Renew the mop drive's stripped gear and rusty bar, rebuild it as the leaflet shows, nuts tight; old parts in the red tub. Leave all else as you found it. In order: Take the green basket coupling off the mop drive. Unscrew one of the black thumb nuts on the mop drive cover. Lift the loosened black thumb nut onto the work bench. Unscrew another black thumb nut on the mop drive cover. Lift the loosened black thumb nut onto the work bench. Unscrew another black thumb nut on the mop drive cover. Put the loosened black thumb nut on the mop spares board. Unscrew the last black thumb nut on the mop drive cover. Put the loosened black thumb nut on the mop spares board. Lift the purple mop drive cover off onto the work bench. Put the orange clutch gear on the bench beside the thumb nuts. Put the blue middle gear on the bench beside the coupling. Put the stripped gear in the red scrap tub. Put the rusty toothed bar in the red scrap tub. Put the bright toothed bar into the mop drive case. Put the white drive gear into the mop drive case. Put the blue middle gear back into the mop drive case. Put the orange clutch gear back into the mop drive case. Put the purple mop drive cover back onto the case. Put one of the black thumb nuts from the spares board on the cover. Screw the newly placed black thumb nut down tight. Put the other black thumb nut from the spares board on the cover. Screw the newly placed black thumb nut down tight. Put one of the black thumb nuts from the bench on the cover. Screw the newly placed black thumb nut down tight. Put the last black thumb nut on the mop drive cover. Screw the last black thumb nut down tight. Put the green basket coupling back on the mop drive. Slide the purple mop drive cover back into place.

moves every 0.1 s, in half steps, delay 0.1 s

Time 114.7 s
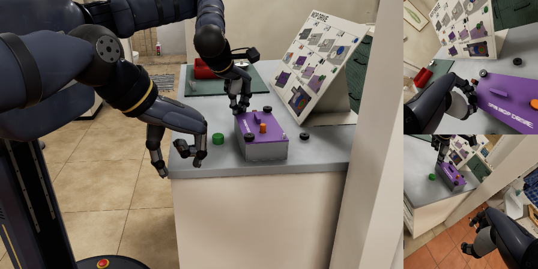C526 R486568358500600500590500543027t515517624i515575625m506543574r490541566l479539559e412517286 L519582450500600499458499409015t514470624i523441625m506439625r490457556l478458551e501511501

L500498498502454500500
hold
L500498502500498502500t502486496i499507497m500508496
Lm500508497
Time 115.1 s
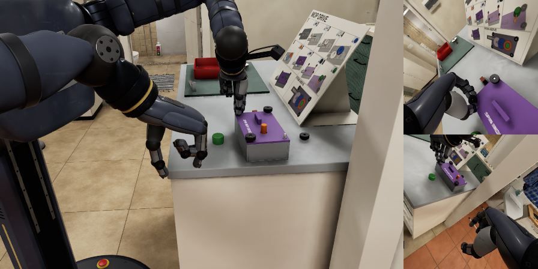C526 R486568358500600500590500543027t515517624i515575625m506543574r490541566l479539559e412517286 L519582450501600500487500401015t514471624i523441625m506440625r490457556l478458551e502507497

Li499506498
Lm500507497
hold
L500498502
hold
